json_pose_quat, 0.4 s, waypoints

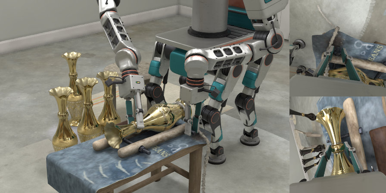R 652 210 370, 33 55 -77, -3 -81 -59, 49. L 459 309 328, 5 0 -100, 100 1 5, 30. Camera 1667 1412 1152, -61 -69 -39, -75 66 0
{"right": {"position": [0.652, 0.210, 0.370], "rotation": [0.304, -0.938, 0.067, -0.155], "gripper": 0.049}, "left": {"position": [0.459, 0.309, 0.328], "rotation": [0.015, 0.703, 0.710, 0.017], "gripper": 0.030}}

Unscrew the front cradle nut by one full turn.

{"right": {"position": [0.651, 0.210, 0.370], "rotation": [0.303, -0.938, 0.066, -0.155], "gripper": 0.036}, "left": {"position": [0.456, 0.309, 0.326], "rotation": [0.135, 0.691, 0.697, 0.135]}}
